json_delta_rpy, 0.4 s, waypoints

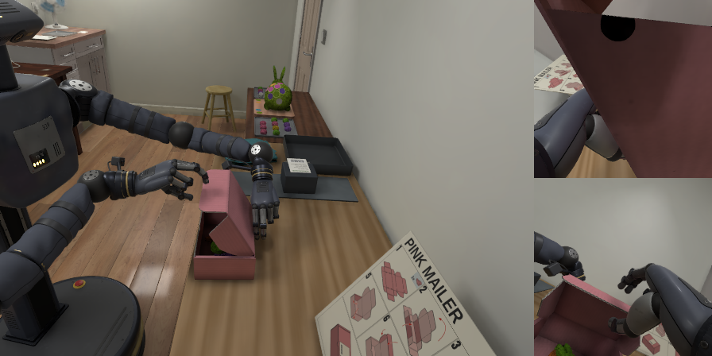R 538 -16 994, 75 35 -56, 56 13 82, 51, tips 15 14 124, 24 80 126, 6 80 125, -10 40 66, -21 39 59. L 698 50 845, 15 -23 -96, -20 94 -26, 60, tips 15 -9 124, 24 -84 125, 6 -84 125, -10 -40 66, -22 -39 60. Base. Camera 790 -673 1428, -10 86 -50, 98 17 8

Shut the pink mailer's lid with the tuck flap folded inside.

{"right": {"position": {"x": 12.0, "y": 6.1, "z": 32.0}, "rotation": {"roll": -6.9, "pitch": 24.0, "yaw": -1.7}, "grip": 0.55, "thumb": {"thumb_x": 0.0, "thumb_y": -0.7, "thumb_z": 0.0}, "index": {"index_x": 0.0, "index_y": 1.4, "index_z": 0.0}, "middle": {"middle_x": 0.0, "middle_y": 0.9, "middle_z": 0.0}, "ring": {"ring_x": 0.0, "ring_y": 0.0, "ring_z": -0.2}, "little": {"little_x": 0.0, "little_y": -0.1, "little_z": -0.5}}, "left": {"position": {"x": -1.7, "y": 2.7, "z": 0.6}, "rotation": {"roll": 0.0, "pitch": 0.0, "yaw": 0.8}, "thumb": {"thumb_x": 0.1, "thumb_y": 0.1, "thumb_z": 0.0}, "index": {"index_x": 0.8, "index_y": 0.0, "index_z": 0.0}, "middle": {"middle_x": 0.0, "middle_y": -0.2, "middle_z": 0.0}, "ring": {"ring_x": 0.0, "ring_y": -0.1, "ring_z": -0.8}, "little": {"little_x": 0.2, "little_y": 0.1, "little_z": 0.0}}, "base": {"forward": -0.1, "left": 0.0, "turn_left": 0.0}}
